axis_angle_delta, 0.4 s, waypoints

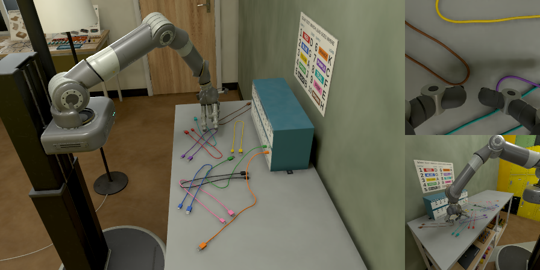R 590 408 41, 24 -10 -96, -29 -96 2, 13, tips 0 -19 158, 30 125 157, 0 17 160, -30 124 157. Base. Camera 510 -1015 893, 0 83 -55, 100 -4 -5

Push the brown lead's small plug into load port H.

position: 0.0 0.1 -1.0; rotation: 0.94 0.00 -0.34 0.5; gripper: 1.3; thumb: 0.0 0.0 0.0; index: 0.0 0.0 0.0; middle: 0.0 0.0 0.0; ring: 0.0 -0.1 0.1
base: 0.0 0.0 0.0
